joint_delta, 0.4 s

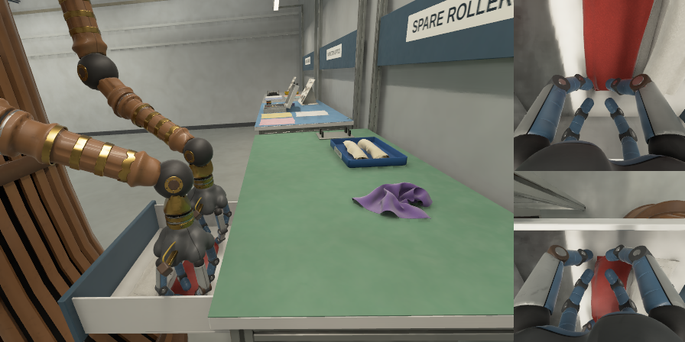R joints -39 -1 19 63 -3 -63 -114, 439 -128 711, 0 -5 -100, -72 69 -4, 40, tips 0 -30 179, 30 0 179, 0 30 179, -30 0 179. L joints 3 0 -25 62 -3 -63 70, 435 108 710, 0 5 -100, -70 -72 -4, 40, tips 0 30 179, 30 0 179, 0 -30 179, -29 0 179. Torso joints 696. Base. Camera 660 -610 1186, -9 93 -34, 100 7 -7

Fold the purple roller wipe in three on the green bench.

R501501501502500497498501t500500500i500500500m500500500r500500500 L500501500500501499500501t500500500i500501500m500500500r499500500 B500500500
